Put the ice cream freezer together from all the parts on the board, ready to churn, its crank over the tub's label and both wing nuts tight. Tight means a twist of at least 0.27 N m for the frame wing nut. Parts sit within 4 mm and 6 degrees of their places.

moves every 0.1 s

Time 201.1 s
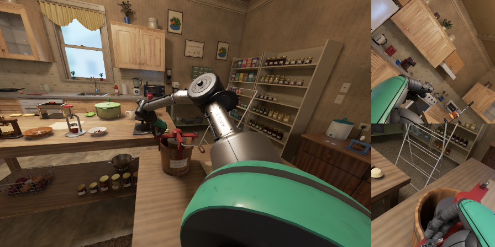C520 R463581419481593531585500552013t516532624i523559625m506561625r490542556l478542551e516513340 L360535236456491589586525545096t515512623i521394624m504394625r487393622l472396602e454615195 E440518

R500503499503531502500m500496499
hold
hold
hold
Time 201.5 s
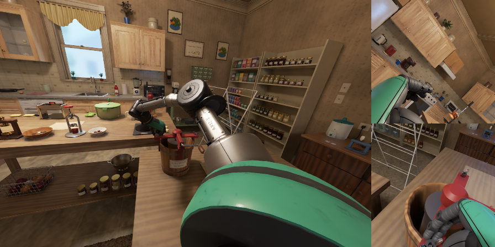C520 R463582419485592535593501536012t516532624i523558625m506560625r490543556l478542551e509518341 L360536236456491589586526545096t515512623i521394624m504394625r487393622l472396602e454615195 E440518

R501502500499498499500t499506498m500498499
R502501499499494499500t500502500i500501500m500499500
R502497500499485499500t499500500m500501500
R502493501498474498500t499499500i500502500m500502500
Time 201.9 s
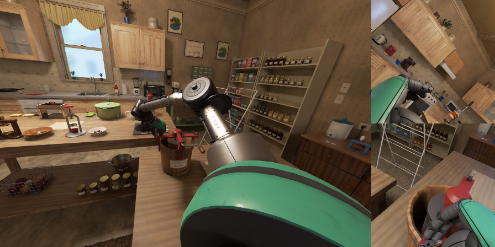C520 R464581419482593532588500548015t517529625i523558625m506561625r490543556l478542551e512516341 L360536236456491589586525545096t515512623i521394624m504394625r487393622l472396602e454615195 E440518

R500489502495460495500t499499499i500502500m500503500
R497489503492450492500t500498499i500503500m500504500
R494494504491446487500t499494500i500508500m500507500r500498504l501498502
R493499504493445483500t499489500i500514500m500511500r500499503l500499503
